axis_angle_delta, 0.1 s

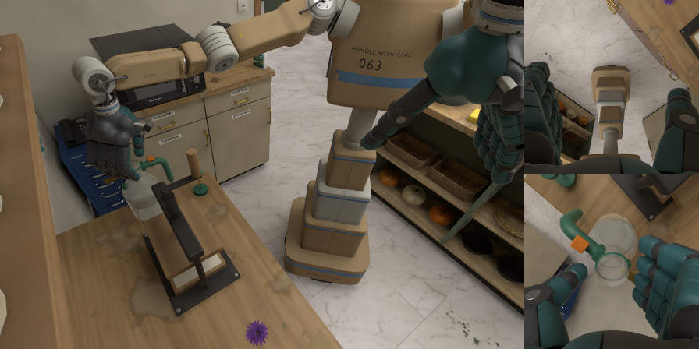R 524 -734 235, -1 -3 -100, 100 -3 -1, 69, tips 0 -49 181, 43 46 184, 14 46 184, -14 46 184, -43 46 184. L 645 -21 510, -1 0 -100, 0 -100 0, 156, tips 0 97 180, 43 -93 183, 14 -93 183, -14 -93 183, -43 -93 183. Camera 1046 -230 797, -69 -13 -71, -19 98 1

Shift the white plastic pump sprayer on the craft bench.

right position: 0.0 0.2 0.0; gripper: 6.6; thumb: 0.0 0.3 0.0; index: 0.0 -0.3 0.0; middle: 0.0 -0.3 0.0; ring: 0.0 -0.3 0.0; little: 0.0 -0.3 0.0
left position: 0.0 0.0 0.0
